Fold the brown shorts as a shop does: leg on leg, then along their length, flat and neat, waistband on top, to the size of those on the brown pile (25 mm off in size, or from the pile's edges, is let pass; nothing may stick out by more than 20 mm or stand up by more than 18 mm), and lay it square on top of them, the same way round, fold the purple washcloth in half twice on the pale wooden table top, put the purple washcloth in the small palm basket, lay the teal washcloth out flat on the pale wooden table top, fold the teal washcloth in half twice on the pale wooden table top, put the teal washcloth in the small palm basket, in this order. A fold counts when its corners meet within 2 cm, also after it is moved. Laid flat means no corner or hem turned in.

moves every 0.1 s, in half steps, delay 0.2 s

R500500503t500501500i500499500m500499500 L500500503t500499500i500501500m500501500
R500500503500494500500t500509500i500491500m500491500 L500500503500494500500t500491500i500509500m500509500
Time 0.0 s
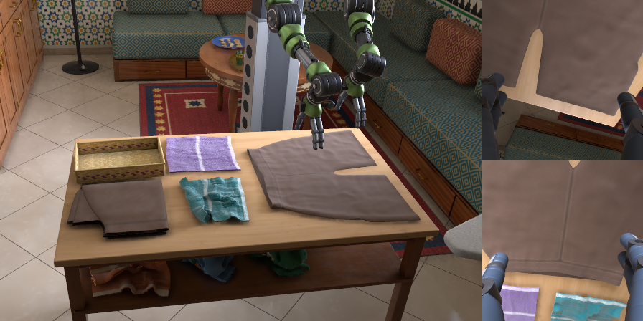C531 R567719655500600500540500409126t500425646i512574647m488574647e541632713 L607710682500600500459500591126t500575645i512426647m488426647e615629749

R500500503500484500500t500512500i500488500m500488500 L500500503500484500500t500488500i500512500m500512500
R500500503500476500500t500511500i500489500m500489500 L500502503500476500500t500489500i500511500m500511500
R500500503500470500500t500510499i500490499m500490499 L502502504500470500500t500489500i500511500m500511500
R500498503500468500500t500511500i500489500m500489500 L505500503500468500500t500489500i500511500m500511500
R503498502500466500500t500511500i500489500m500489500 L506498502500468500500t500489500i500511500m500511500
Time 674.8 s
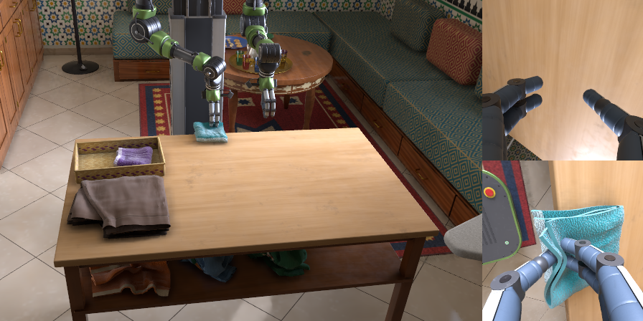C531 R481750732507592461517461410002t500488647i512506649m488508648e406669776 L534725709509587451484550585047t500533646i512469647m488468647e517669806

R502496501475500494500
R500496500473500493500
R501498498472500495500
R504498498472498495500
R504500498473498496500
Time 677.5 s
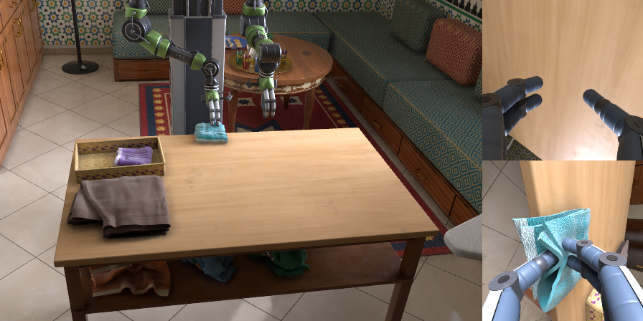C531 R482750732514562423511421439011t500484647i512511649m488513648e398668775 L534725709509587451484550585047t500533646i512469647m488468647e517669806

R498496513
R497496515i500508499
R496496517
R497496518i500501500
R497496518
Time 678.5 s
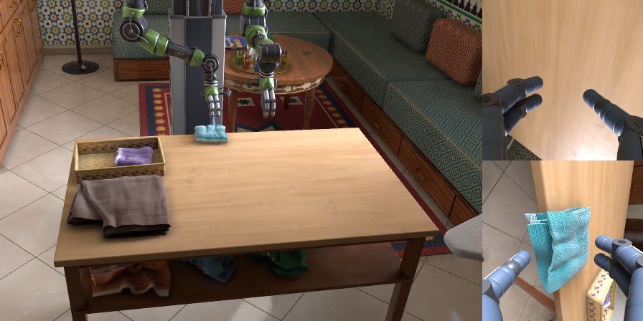C531 R481748738514562423511421439075t500453646i512546647m488545647e395668774 L534725709509587451484550585047t500533646i512469647m488468647e517669806

hold
hold
R499506502
R498510503
R498516503
R495520504
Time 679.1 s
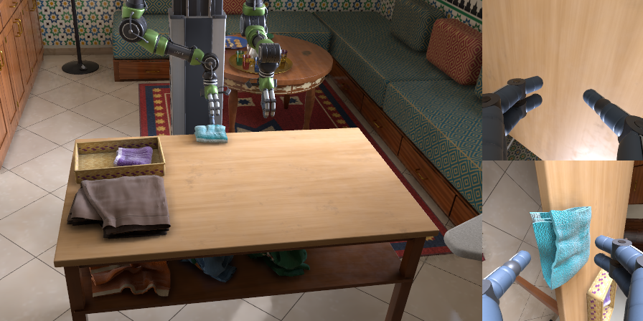C531 R480748740514562423511421439075t500453646i512546647m488545647e394668774 L534725709509587451484550585047t500533646i512469647m488468647e517669806

R496524502502500501500
R494524501
R496526499
R494526498503500500500
R493526495
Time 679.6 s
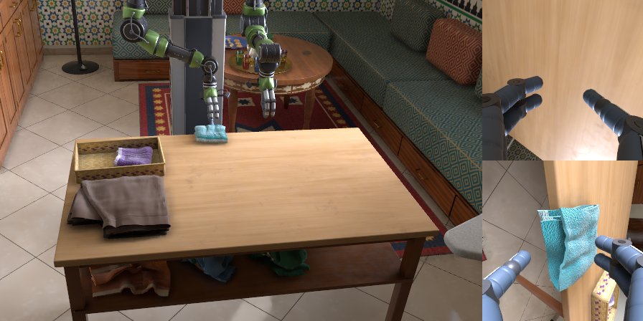C531 R479752740514562423511422439075t500453646i512546647m488545647e396668774 L534725709509587451484550585047t500533646i512469647m488468647e517669806

R493522495503500500500
R493520495
R496516495502500501500
hold
hold
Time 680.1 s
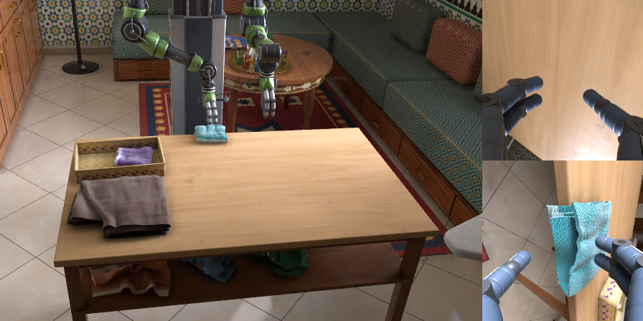C531 R478756740514563424511423438075t500453646i512546647m488545647e396668774 L534725709509587451484550585047t500533646i512469647m488468647e517669806

hold
hold
R501500506t500505500i500495500m500495500
R503498507
R506494509t500505500i500495500
R506492509t500501500i500499500m500500499
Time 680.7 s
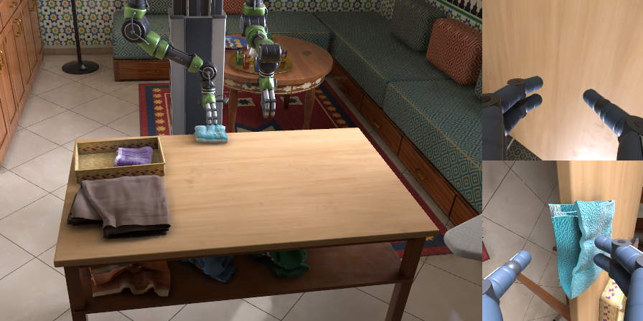C531 R478757739514564424512423437072t500455646i512544647m488543647e397668774 L534725709509587451484550585047t500533646i512469647m488468647e517669806

R508490510t500504500i500497500m500497500
R509488509t500503500i500497500
R511484505t500505500i500496500m500496500
R513480499t500501500i500498500m500499500
R515478496
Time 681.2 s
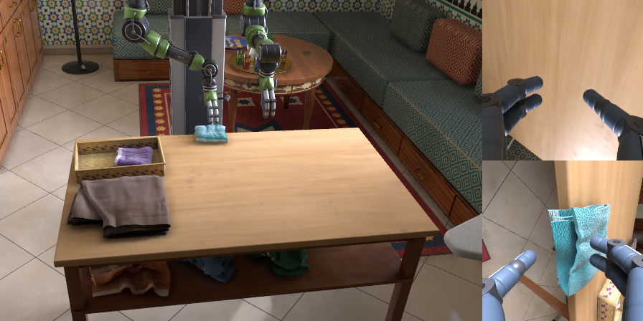C531 R479755741514564424512423437063t500460646i512540647m488539647e397668774 L534725709509587451484550585047t500533646i512469647m488468647e517669806

R517478493
R517482490
R518484485
R515488482
R513492478
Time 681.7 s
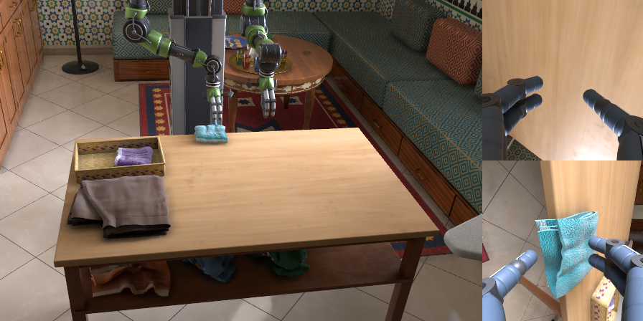C531 R483750739514564424512423437060t500461646i512538647m488538647e398668774 L534725709509587451484550585047t500533646i512469647m488468647e517669806

R510498475
R507500476
R506502477
R506502477
R505500479
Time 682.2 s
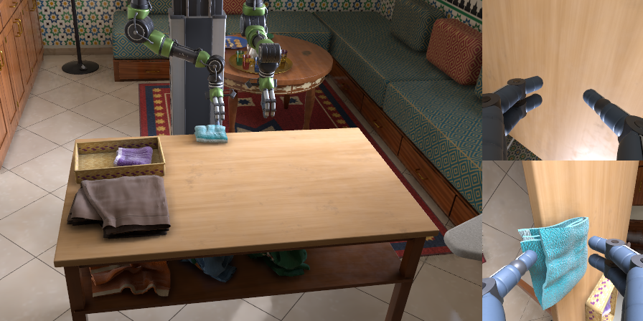C531 R486748734514564424512423437060t500461646i512538647m488538647e401669775 L534725709509587451484550585047t500533646i512469647m488468647e517669806

R504500481
R501500484
R502500487
R500500493
hold
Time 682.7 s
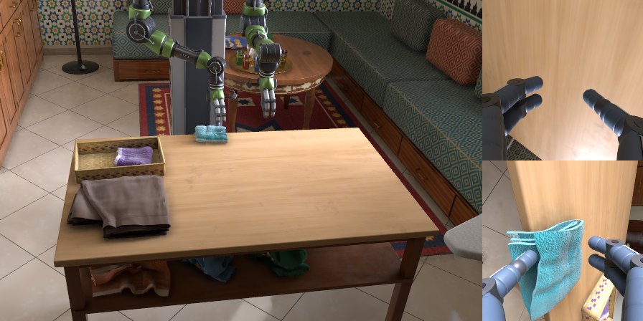C531 R487748730514564424512423437060t500461646i512538647m488538647e402669775 L534725709509587451484550585047t500533646i512469647m488468647e517669806

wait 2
R498502503
R498502506
R498502510
R498500513
R498500513
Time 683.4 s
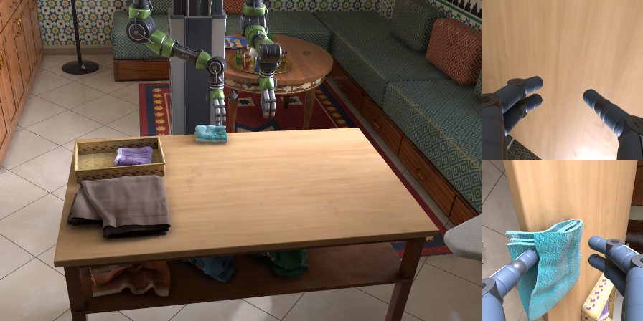C531 R487748729514564424512423437060t500461646i512538647m488538647e402669775 L534725709509587451484550585047t500533646i512469647m488468647e517669806

R498500513
R497502515
R496502517
R496502519
R496502519
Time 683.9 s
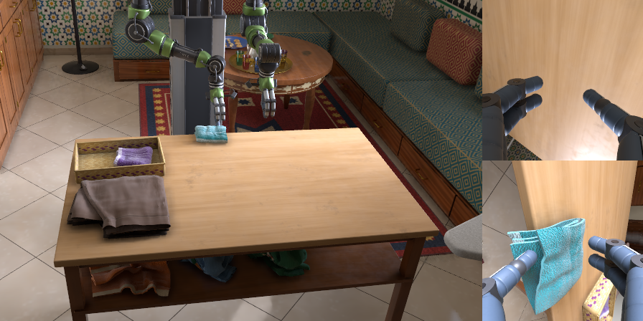C531 R486747732514564424512423437060t500461646i512538647m488538647e401669775 L534725709509587451484550585047t500533646i512469647m488468647e517669806

R497506518
R498510513
R497514508
R499516502
R500516497
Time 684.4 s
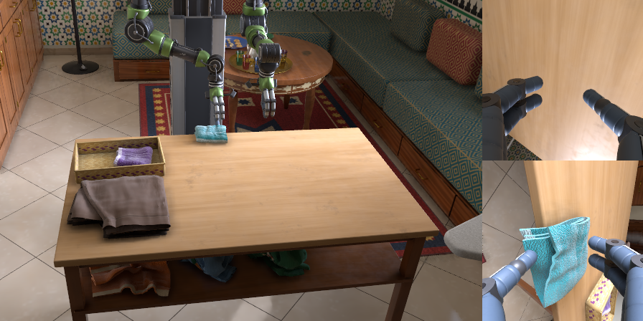C531 R486748735514564424512423437060t500461646i512538647m488538647e400669775 L534725709509587451484550585047t500533646i512469647m488468647e517669806

R502516494
R502512490
R502506487
R502502487
R502502487
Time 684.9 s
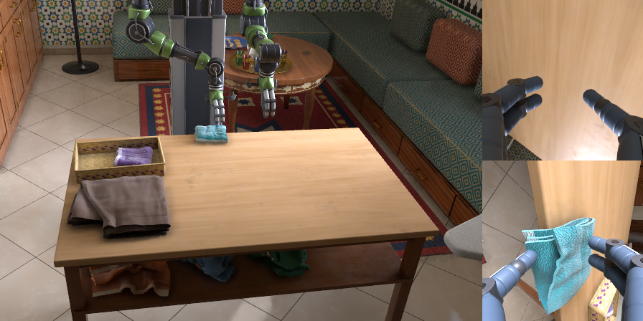C531 R486751734514564424512423437060t500461646i512538647m488538647e402669774 L534725709509587451484550585047t500533646i512469647m488468647e517669806

R502502487
R501500488
R501500491
R502500494
R501500496
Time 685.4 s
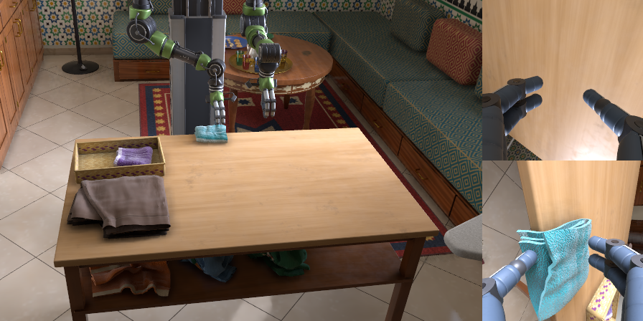C531 R486751731514564424512423437060t500461646i512538647m488538647e403669775 L534725709509587451484550585047t500533646i512469647m488468647e517669806

hold
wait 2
R498500499
R497498498
R496496495
R496496492
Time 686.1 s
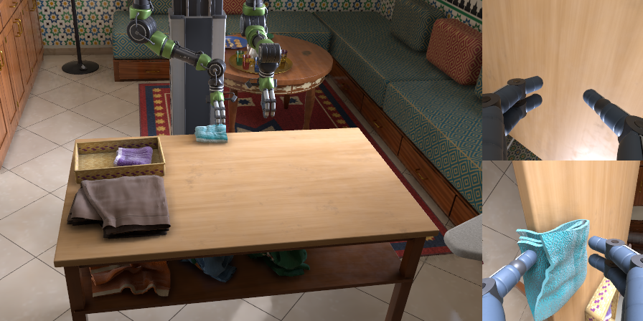C531 R487750730514564424512423437060t500461646i512538647m488538647e403669775 L534725709509587451484550585047t500533646i512469647m488468647e517669806

R497494490
R497494490
R498494489t500501500
R499494487
R501492488t500502500
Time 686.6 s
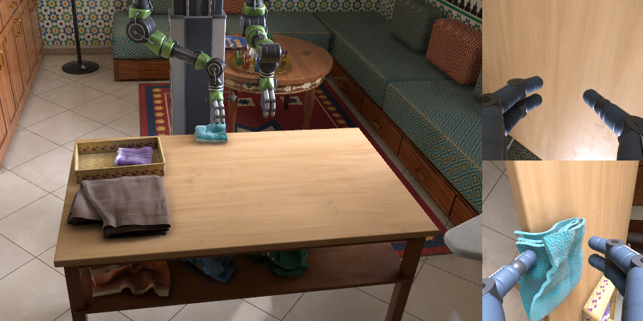C531 R486749728514564424512423437061t500460646i512538647m488538647e402669775 L534725709509587451484550585047t500533646i512469647m488468647e517669806

R501492488
R501490491
R500490493
R501488496
R501488496
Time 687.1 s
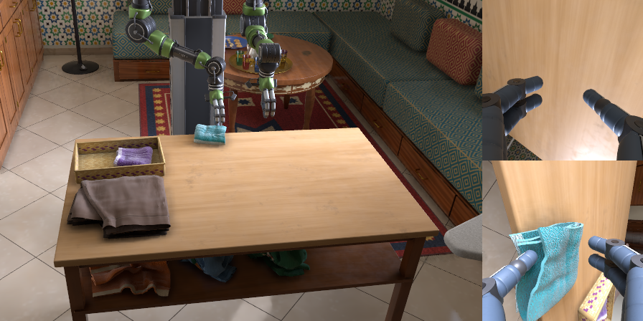C531 R486747726514564425512423437060t500461646i512538647m488538647e402669776 L534725709509587451484550585047t500533646i512469647m488468647e517669806

R502490497t500499500
R500490497
R501492498
R500494497
R501496498
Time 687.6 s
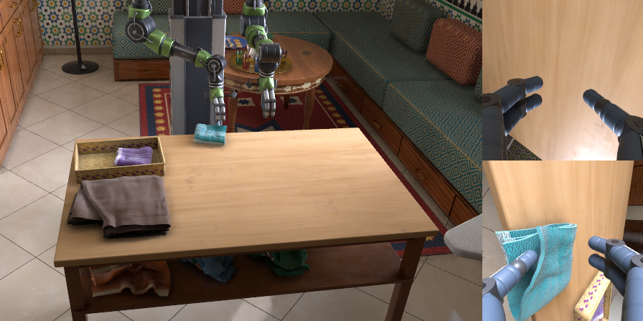C531 R486744724514564424512423437060t500461646i512538647m488538647e402669776 L534725709509587451484550585047t500533646i512469647m488468647e517669806

hold
hold
hold
R499504502t500504500i500496500m500496500
R499506504503500500500t500505500i500495500m500495500
R499508504504500501500t500505500i500495500
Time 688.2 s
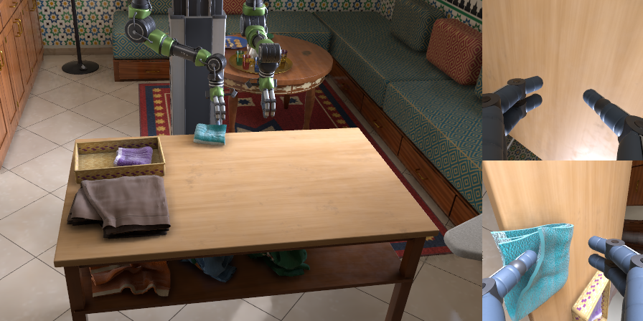C531 R487743724514564424512423437060t500461646i512538647m488538647e402669776 L534725709509587451484550585047t500533646i512469647m488468647e517669806

R499508504509500501500t500505500i500495500m500495500
R499510502510500502500t500505500i500495500m500495500
R499508502513500502500t500505500i500495500m500495500
R499510502515500503500t500505500i500495500m500495500
R499508502518500503500t500505500i500495500m500495500
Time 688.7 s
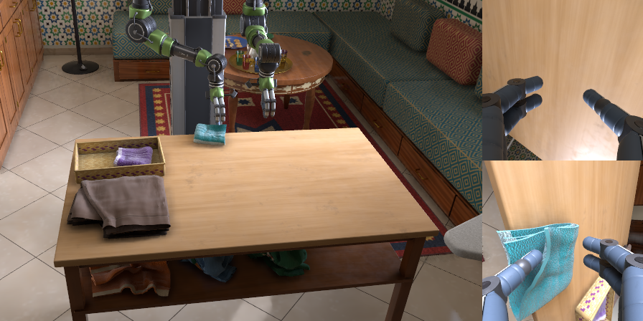C531 R486744724513568428513427433046t500468646i512531647m488531647e402669776 L534725709509587451484550585047t500533646i512469647m488468647e517669806

R499510502519500504500t500505500i500495500m500495500
R499508502519500504500t500505500i500495500m500495500
R500508500519500504500t500505500i500495500m500495500
R499508502521500505500t500505500i500495500m500495500
R499508502522500503500t500505500i500495500m500495500
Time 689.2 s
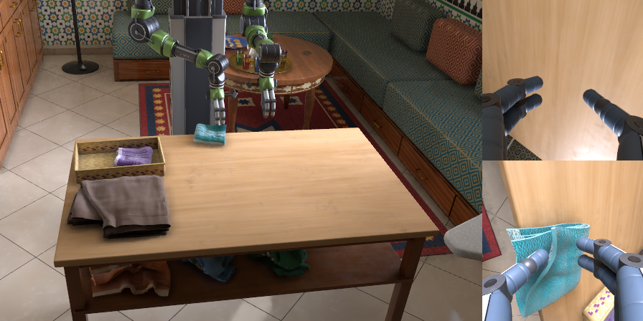C531 R486746725511578438514437423032t500475646i512524647m488524647e405669776 L534725709509587451484550585047t500533646i512469647m488468647e517669806

R499508502522500503500t500505500i500495500m500495500
R500508503520500502500t500505500i500494500m500495500
R500506503519500504500t500505500i500494500m500495500
R499506504519500504500t500505500i500494500m500495500
R499506504519500504500t500505500i500494500m500495500
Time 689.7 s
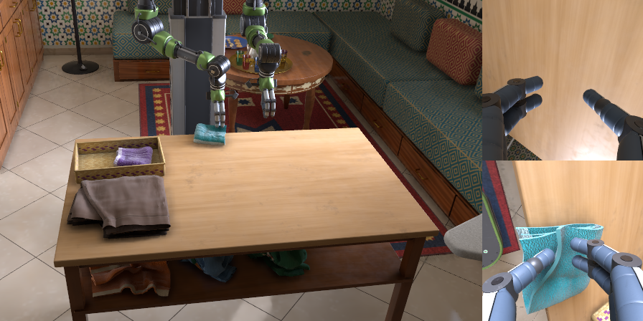C531 R486747725509587451516450415019t500482646i512517647m488518647e409669774 L534725709509587451484550585047t500533646i512469647m488468647e517669806

R498506503517500504500t500505500i500494500m500495500
R499504504515500503500t500505500i500494500m500495500
R499504504513500502500t500505500i500494500m500495500
R499504504510500502500t500505500i500494500m500495500
R498504503t500506500i500494500m500495500
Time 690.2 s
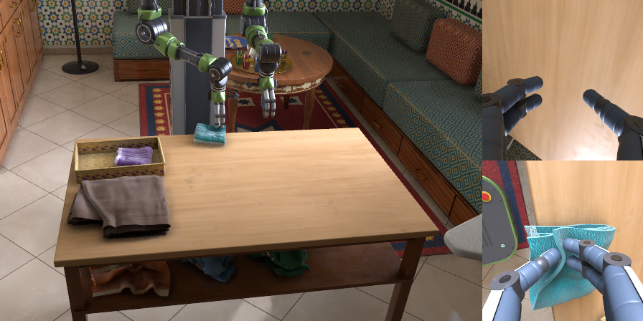C531 R486748726506593465517464408003t500490646i512508647m488510647e413669772 L534725709509587451484550585047t500533646i512469647m488468647e517669806

R499502502504500501500t500506500i500493499m500494500
Rt500505499m500494499
Rt500502498i500495498m500493499
Rt500508497i500492497m500495498
Rt500510496i500491496m500494497
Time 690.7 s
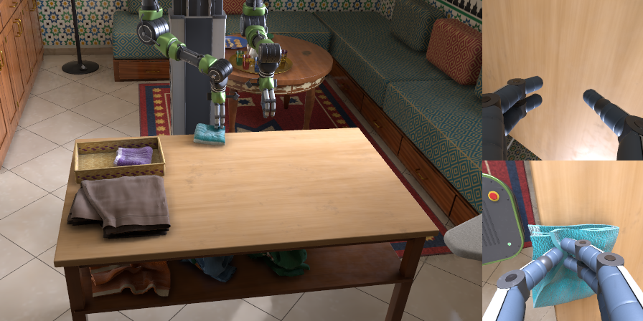C531 R486749726506595469518469407000t500491647i512506649m488506648e415669771 L534725709509587451484550585047t500533646i512469647m488468647e517669806

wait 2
R498502503
R498504506496500499500
R497504508493500500500
R496504509490500498500
R495504511487500498500
R495504514485500497500
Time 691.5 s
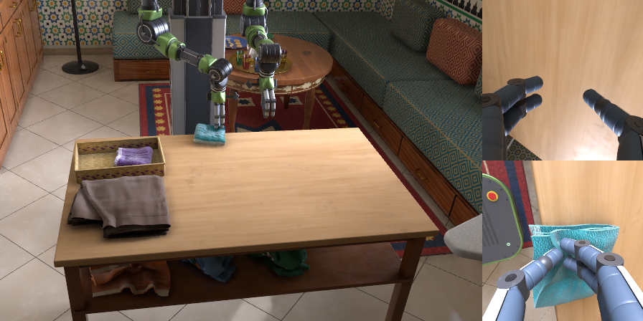C531 R486749727506594467518467407000t500492647i512505648m488506648e414669772 L534725709509587451484550585047t500533646i512469647m488468647e517669806

R495504514481500496500
R495504514481500496500
R495506514479500495500
R495506514479500495500
R495508514478500497500
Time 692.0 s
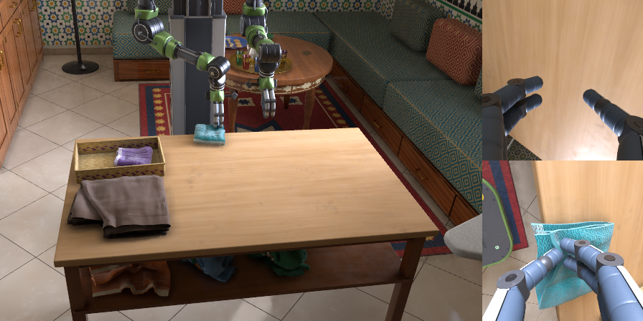C531 R485749729508589456517455412000t500492647i512505648m488506648e409669774 L534725709509587451484550585047t500533646i512469647m488468647e517669806

R495508514479500495500
R495508514481500496500
R496508512482500495500
R498506510485500497500
R496508509487500498500
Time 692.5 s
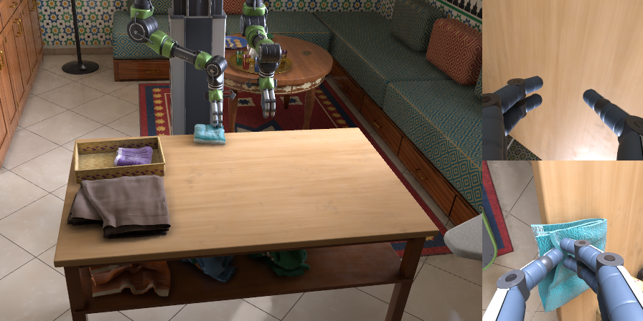C531 R484750732510581442515441421000t500493647i512505648m488506648e403669776 L534725709509587451484550585047t500533646i512469647m488468647e517669806

R497506508490498498500
R498506506
R499504504496500499500
hold
hold
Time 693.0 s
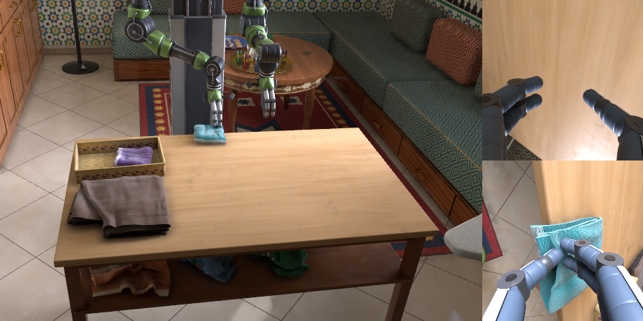C531 R484751733513574434514433427000t500493647i512505648m488507648e401669776 L534725709509587451484550585047t500533646i512469647m488468647e517669806

hold
R498500503t500508497i500492497m500495498
R497498505498500499500t500497500i500504500m500505500
R495498507496500499500t500475501i500524501m500525501
R495498507494500498500t500462499i500537499m500536499
R496496509t500467499
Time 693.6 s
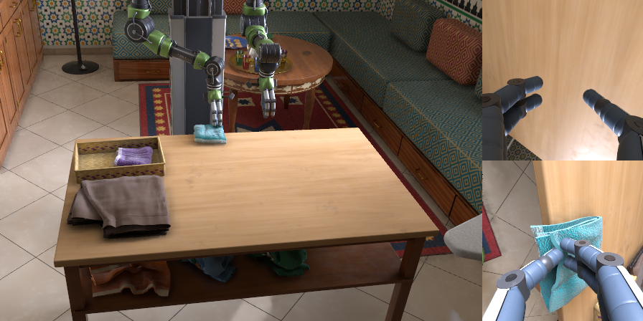C531 R484751733512574433514432428000t500493647i512506649m488507648e401669776 L534725709509587451484550585047t500533646i512469647m488468647e517669806

R495496511496500499500t500478497i500525497m500523498
R495496511496500499500
R495496511494500498500t500495499
R496496509494500498500
R495496511496500499500
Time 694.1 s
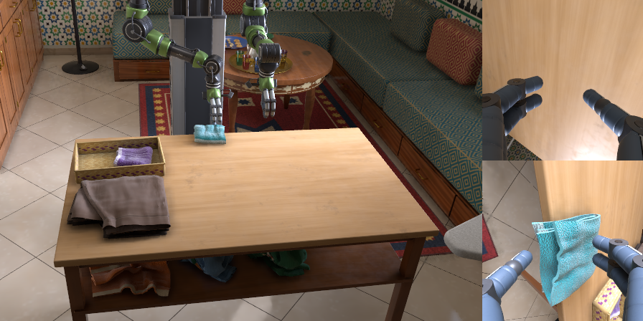C531 R483750735513571431513429430074t500454646i512545647m488545647e398668776 L534725709509587451484550585047t500533646i512469647m488468647e517669806

R495498511496500499500
R495498511496500499500
R495500511496500499500
R495500511496500499500
R494500508494500498500
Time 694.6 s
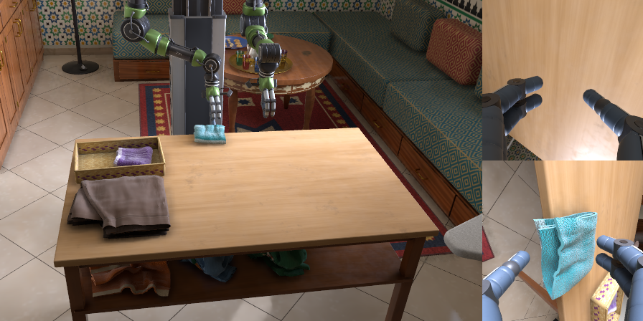C531 R482748737513568428512427433078t500452645i512547647m488547647e396668775 L534725709509587451484550585047t500533646i512469647m488468647e517669806

R497498508494500498500
R497498508496500499500
R497500508496500499500
hold
hold
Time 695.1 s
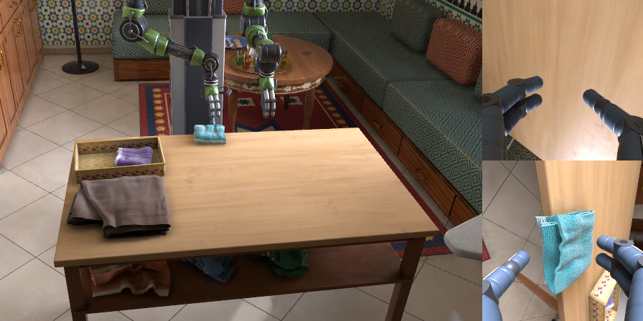C531 R481748739514565425512424436078t500452645i512547647m488547647e395668775 L534725709509587451484550585047t500533646i512469647m488468647e517669806

hold
R498504503
R497508505
R495512507
R493516507
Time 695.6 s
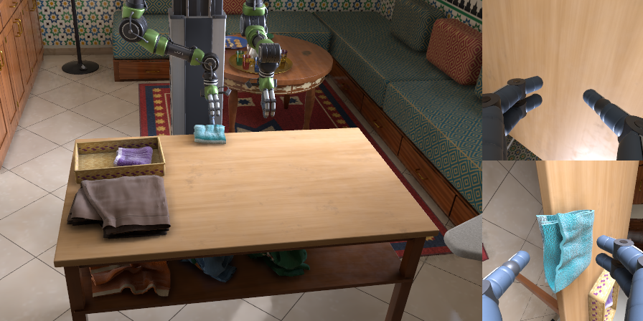C531 R480748740514564424512423437078t500452645i512547647m488547647e395668774 L534725709509587451484550585047t500533646i512469647m488468647e517669806

R493520507
R490522503
R492522501
R490522498
R491522496
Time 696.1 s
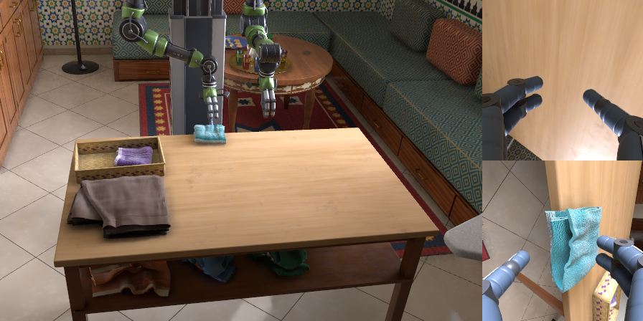C531 R479751740514564424512423437078t500452645i512547647m488547647e395668774 L534725709509587451484550585047t500533646i512469647m488468647e517669806

R490522493
R493520493
R493516493
hold
hold
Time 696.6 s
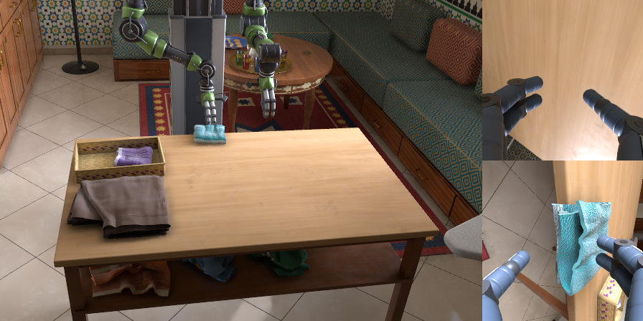C531 R477755739514564424512423437078t500452645i512547647m488547647e395668774 L534725709509587451484550585047t500533646i512469647m488468647e517669806

hold
R502502497496500499500t500504500i500496500m500496500
R506500492493500500500t500505500i500495500m500495500
R511498488490500498500t500505500i500495500
R514498488487500498500t500501500i500499500m500499500
R514502488485500497500t500506500i500495500m500496500
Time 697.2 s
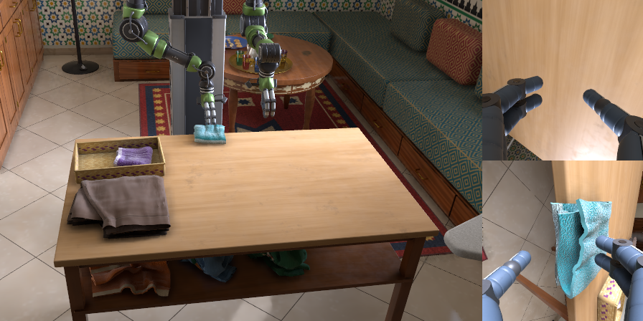C531 R477756738514563423512422439073t500454645i512545647m488545647e395668774 L534725709509587451484550585047t500533646i512469647m488468647e517669806

R514506488482500497500t500503500i500498500m500498500
R514508488481500496500t500508500i500494500m500494500
R512510489478500497500t500499500i500500501m500500499
R512514489479500495500i500501500m500501500
R511516491479500495500t500496500i500502500m500502500
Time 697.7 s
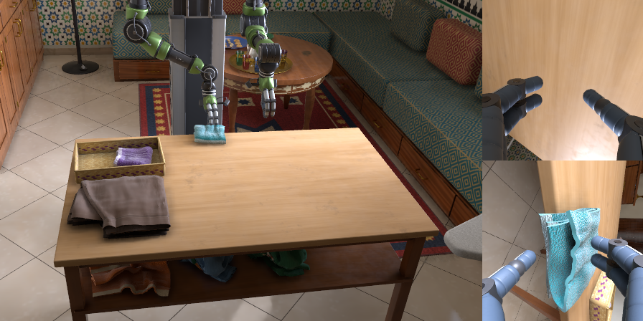C531 R480756734515552416510415449063t500460646i512540647m488540647e400669774 L534725709509587451484550585047t500533646i512469647m488468647e517669806

R511518491479500495500
R509518491478500497500
R507518493478500497500
R506518495481498496500
R504518498487498498500
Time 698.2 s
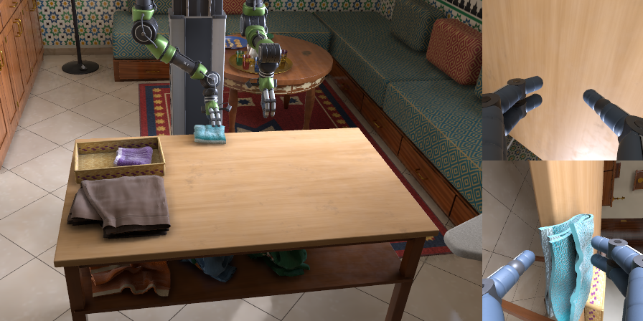C531 R483759732517537409507407464066t500458646i512541647m488541647e407669773 L534725709509587451484550585047t500533646i512469647m488468647e517669806

R503516500
R502514501497500498500
R500512500498500499500
hold
R500506500
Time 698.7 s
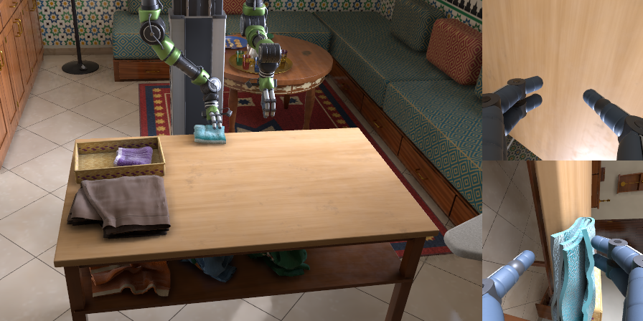C531 R484762731518527406505404473066t500458646i512541647m488541647e415669774 L534725709509587451484550585047t500533646i512469647m488468647e517669806

hold
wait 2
R498504503
R497504505
R493504507
R493502507
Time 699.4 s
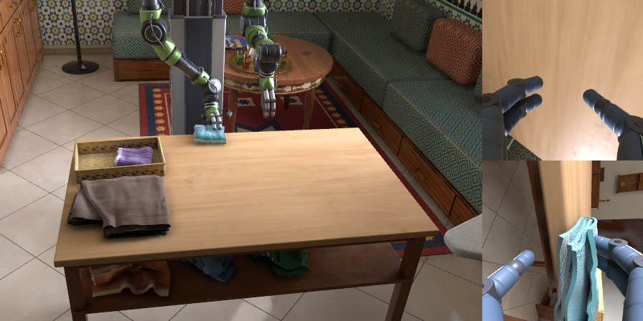C531 R484763731518527405505404473066t500458646i512541647m488541647e416669774 L534725709509587451484550585047t500533646i512469647m488468647e517669806

R491504509
R490504510
R489504509
R490504508
R493504507
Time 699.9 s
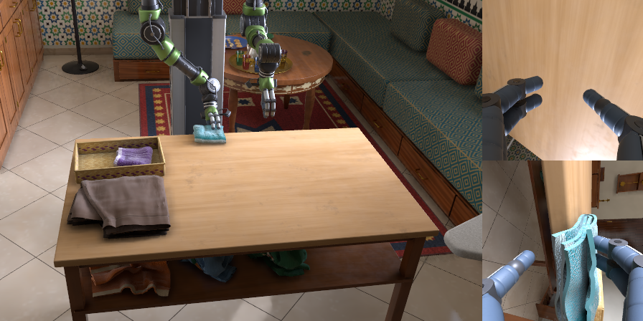C531 R482763732518527405505404473066t500458646i512541647m488541647e414669774 L534725709509587451484550585047t500533646i512469647m488468647e517669806

R494504505
R497502505
hold
hold
hold
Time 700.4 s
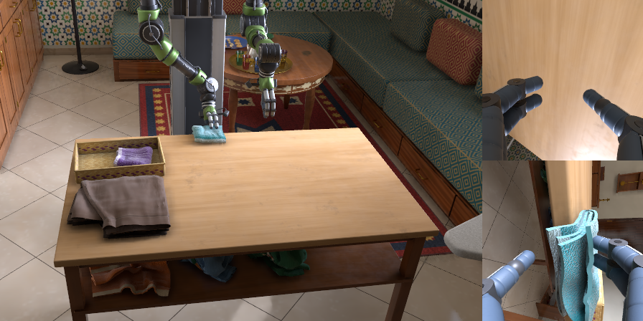C531 R480763733518527405505404473066t500458646i512541647m488541647e413669774 L534725709509587451484550585047t500533646i512469647m488468647e517669806

R500502500497500500500t500508500i500492500m500492500
R501500498494500498500t500512500i500488500m500488500
R502498497491500499500t500512500i500488500m500488500
R501498496490500498500t500512500i500488500m500488500
R500498497490500498500t500512500i500487500m500487500
R500498497490500498500t500502500i500494500m500495500
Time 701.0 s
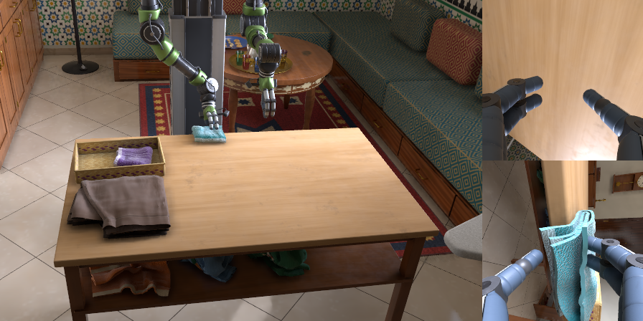C531 R481762733518523405505403477046t500469646i512532647m488531647e414669774 L534725709509587451484550585047t500533646i512469647m488468647e517669806

R500498497t500505499i500495499m500495499
R498498499496500499500t500510497i500490497m500490497
R498496499t500515495i500487496m500487496
R500496500m500489497
R500496500502500501500t500508498i500491498m500491498
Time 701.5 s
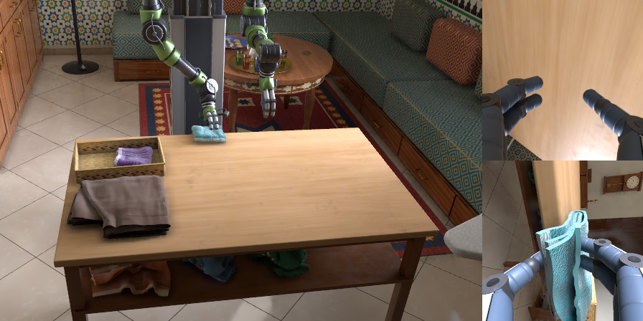C531 R481760732518518403503402483024t500481644i512523646m488522646e416669774 L534725709509587451484550585047t500533646i512469647m488468647e517669806

R499496502504500501500i500492498m500492498
R499494502506500502500
R499494502507500500500t500501500i500494499m500495499
R500492500507500500500t500499501i500497500m500497500
R499492502506500502500t500498501i500498500m500498500
